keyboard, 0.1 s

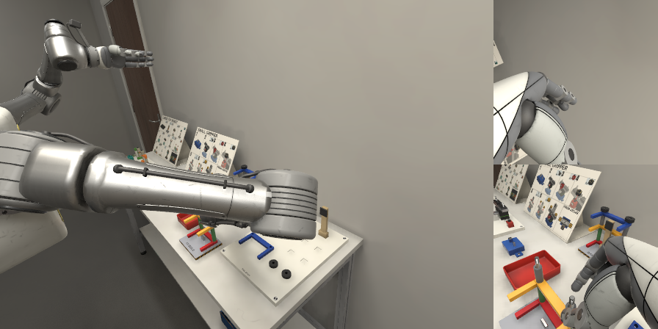R -182 521 760, -46 87 18, 32 -2 95, 14, tips 15 29 134, 16 72 136, 7 46 74, -11 44 68. L -353 -10 952, 99 11 11, 12 -12 -99, 104, tips 9 10 133, 25 -112 135, 6 -113 135, -11 -113 131. Base. Camera 684, -4 42 91, 100 9 0

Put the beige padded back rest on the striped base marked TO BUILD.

R> d11 r16 k1 e1 l1 middle 0 0 2
